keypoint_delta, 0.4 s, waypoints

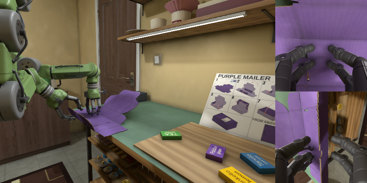R -309 230 752, 55 70 46, -54 71 -45, 39, tips 19 -28 146, 18 28 147, -18 28 146, -18 -28 147. L -265 279 910, 0 100 0, 64 0 -77, 24, tips 18 20 147, 18 -20 147, -18 -19 147, -18 19 147. Base. Camera 1136, 0 16 99, 100 -1 0

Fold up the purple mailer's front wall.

R489503491500498500506493505t500499501i500499500m500499501r500500500 L498496500501500496495500503t500500500i500499500m500491502r500509502 B500500500
